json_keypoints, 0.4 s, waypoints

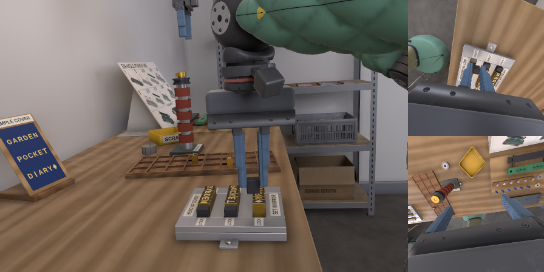R 765 -230 331, 0 0 -100, 0 -100 0, 110. L 598 403 79, 0 0 -100, 100 1 0, 17. Camera 609 862 234, 11 -97 -20, -99 -10 -7
{"right": {"points": [765.4, -229.4, 450.5, 765.3, -164.6, 330.4, 765.3, -294.6, 330.7]}, "left": {"points": [597.8, 402.7, 199.3, 616.5, 402.7, 79.4, 579.6, 402.5, 79.3]}}

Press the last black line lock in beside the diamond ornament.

{"right": {"points": [766.4, -230.1, 449.6, 766.4, -165.2, 329.5, 766.4, -295.2, 329.6]}, "left": {"points": [592.2, 408.9, 174.4, 602.2, 408.7, 54.4, 582.2, 409.8, 54.4]}}
